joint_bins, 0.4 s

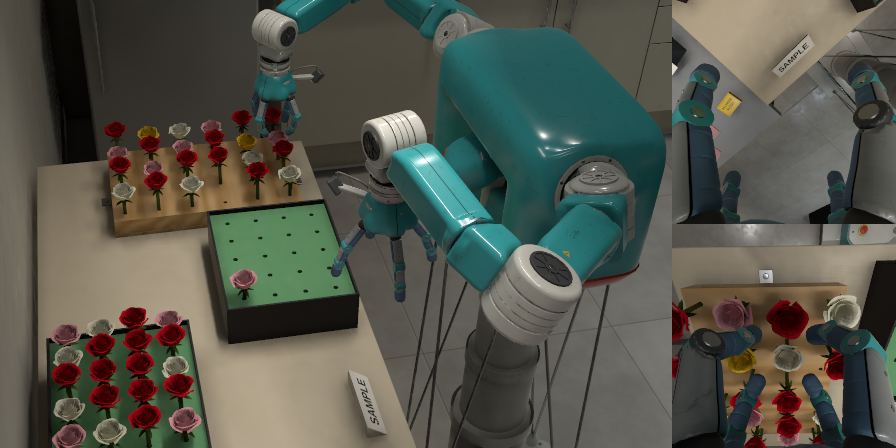R joints 33 91 -38 115 90 -81 -8, 363 -450 130, 0 1 -100, 74 67 1, 54, tips 0 -34 123, 34 0 123, 0 34 123, -34 0 123. L joints 86 68 -55 123 -69 101 -13, 349 227 305, 0 0 -100, 0 -100 0, 126, tips 0 73 123, 73 0 123, 0 -73 123, -73 0 123. Torso joints 511. Base. Camera 752 1315 1259, -23 -76 -61, -96 26 3

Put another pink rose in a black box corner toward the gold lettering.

93 144 122 109 129 167 91 109 128 128 128 128 128 128 128 128 128 128 128 128 128 128 128 128 128 128 128 255 128 128 128 128 128 128 128 128 128 128 128 128 128 128 128 128
